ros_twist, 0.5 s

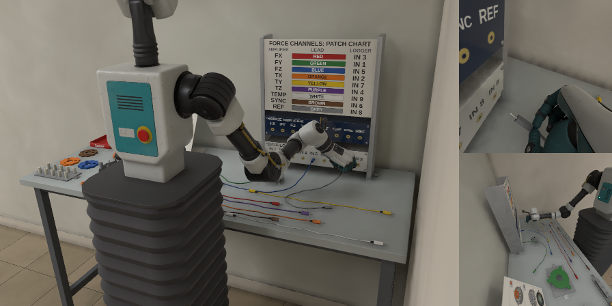R 584 -436 69, 40 -2 -92, -4 -100 0, 0, tips 18 37 106, 19 53 108, 7 45 64, -10 42 57, -22 41 52. Base. Camera -923 -680 736, 84 41 -36, 42 -91 -5

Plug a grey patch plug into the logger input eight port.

twist: {linear: {x: 0.035, y: 0.004, z: -0.047}, angular: {x: 0.01, y: -0.01, z: 0.00}}
gripper: {position: 0.001}
thumb: {thumb_x: 0.000, thumb_y: 0.000, thumb_z: 0.000}
index: {index_x: 0.000, index_y: 0.000, index_z: 0.000}
middle: {middle_x: 0.000, middle_y: 0.000, middle_z: 0.000}
ring: {ring_x: 0.000, ring_y: 0.000, ring_z: 0.000}
little: {little_x: 0.000, little_y: 0.000, little_z: 0.000}
cmd_vel: {linear: {x: 0.000, y: 0.000}, angular: {z: 0.000}}
